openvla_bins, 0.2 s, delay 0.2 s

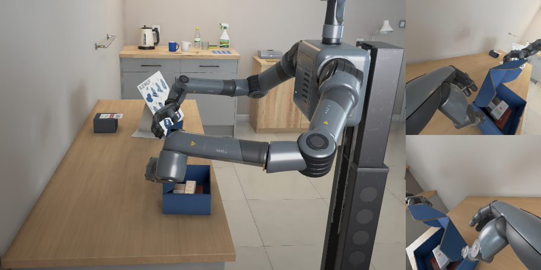R -133 -19 1606, 34 78 -52, -91 14 -39, 44, tips 16 16 124, 26 77 125, 6 77 125, -15 78 121. L -96 114 1244, 37 33 87, 89 16 -43, 45, tips 17 -16 124, 26 -78 125, 6 -77 125, -15 -78 121. Base. Camera 1519, 3 -94 -34

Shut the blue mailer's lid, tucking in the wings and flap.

128 128 128 128 128 128 117 128 128 128 128 128 128 128 128 128 128 128 128 123 126 132 129 127 127 120 128 128 128 128 128 128 128 128 128 128 128 128 128 128 128
